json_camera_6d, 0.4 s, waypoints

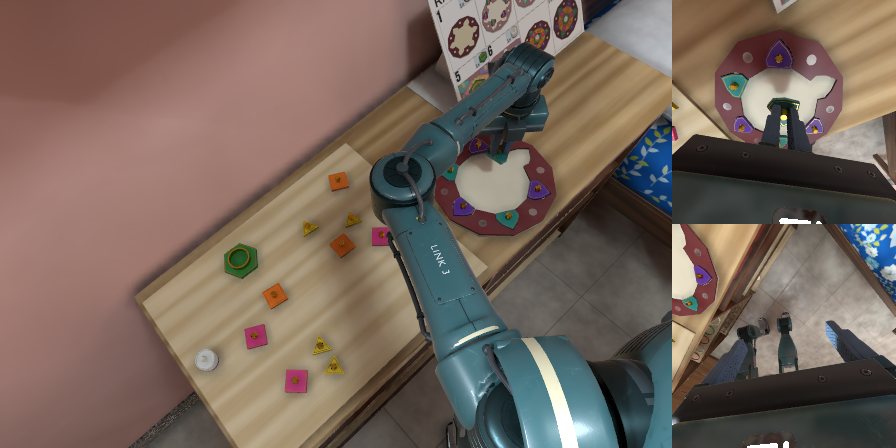R 592 -77 652, 11 44 89, 99 -10 -8, 110. L 324 -151 878, 12 44 89, 99 -5 -11, 11. Base. Camera 1668, -11 -44 -89
{"right": {"position": [0.592, -0.077, 0.652], "rotation": [-0.054, -0.895, 0.444, 0.992, -0.098, -0.076], "gripper": 0.110}, "left": {"position": [0.324, -0.151, 0.878], "rotation": [0.007, -0.895, 0.445, 0.993, -0.047, -0.109], "gripper": 0.011}, "base": [0.000, 0.000, 0.000]}

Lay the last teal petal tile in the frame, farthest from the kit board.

{"right": {"position": [0.592, -0.077, 0.653], "rotation": [-0.054, -0.895, 0.444, 0.992, -0.097, -0.075], "gripper": 0.110}, "left": {"position": [0.390, -0.166, 0.914], "rotation": [0.070, -0.901, 0.428, 0.990, 0.009, -0.144], "gripper": 0.008}, "base": [0.000, 0.000, 0.000]}
